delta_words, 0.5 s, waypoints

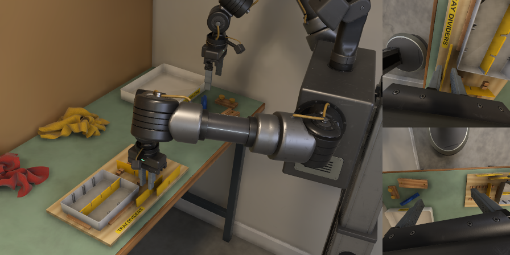R 117 682 1363, 0 100 0, -34 0 -94, 110. L -81 914 1079, 0 100 0, -86 0 51, 21. Camera 990, 3 54 84, 100 -6 0

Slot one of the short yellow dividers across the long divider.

R right 0 L down 32 tipaway 0 close 21
